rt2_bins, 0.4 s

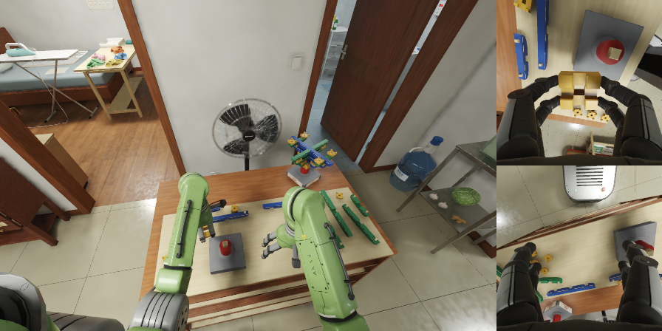R 376 -97 1050, 0 0 -100, 0 100 0, 126, tips 18 -74 147, 18 74 147, -18 74 147, -18 -74 147. L 469 197 980, 1 1 -100, -90 -44 -2, 54, tips 18 35 146, 18 -35 146, -18 -35 146, -18 35 146. Base. Head 5 45. Camera 114 7 1681, 71 6 -70, 8 -100 0

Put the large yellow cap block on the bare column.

0 128 128 128 128 128 128 0 128 128 128 128 128 128 128 128 128 128 128 128 108 79 130 127 128 92 175 128 128 128 128 128 128 128 128 128 128 128 128 128 128 128 128 128
